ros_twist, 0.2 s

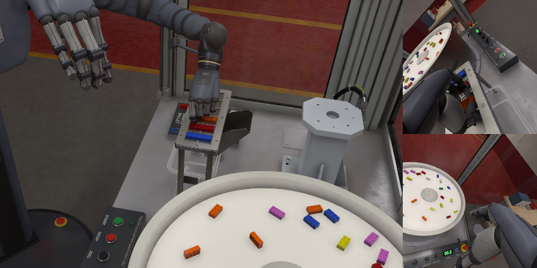R 611 -11 1380, 0 0 -100, 100 0 0, 96, tips 15 -12 123, 21 106 124, 4 106 125, -13 107 122, -28 104 102. L 428 405 971, 3 -4 -100, -60 80 -5, 4, tips 18 -33 107, 18 -59 109, 6 -45 62, -10 -43 55, -22 -42 50. Base. Camera 1146 -297 1721, -55 56 -62, 68 73 6

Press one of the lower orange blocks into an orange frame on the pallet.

right_twist: {linear: {x: 0.000, y: 0.000, z: 0.000}, angular: {x: 0.00, y: 0.00, z: 0.00}}
right_gripper: {position: 0.096}
right_thumb: {thumb_x: 0.000, thumb_y: 0.000, thumb_z: 0.000}
right_index: {index_x: 0.000, index_y: 0.000, index_z: 0.000}
right_middle: {middle_x: 0.000, middle_y: 0.000, middle_z: 0.000}
right_ring: {ring_x: 0.000, ring_y: 0.000, ring_z: 0.000}
right_little: {little_x: 0.000, little_y: 0.000, little_z: 0.000}
left_twist: {linear: {x: 0.001, y: 0.000, z: 0.007}, angular: {x: 0.06, y: 0.04, z: -0.01}}
left_gripper: {position: 0.000}
left_thumb: {thumb_x: -0.004, thumb_y: 0.025, thumb_z: 0.010}
left_index: {index_x: -0.005, index_y: -0.019, index_z: 0.010}
left_middle: {middle_x: 0.000, middle_y: 0.000, middle_z: 0.000}
left_ring: {ring_x: 0.000, ring_y: 0.000, ring_z: 0.000}
left_little: {little_x: 0.000, little_y: 0.000, little_z: 0.000}
cmd_vel: {linear: {x: 0.000, y: 0.000}, angular: {z: 0.00}}
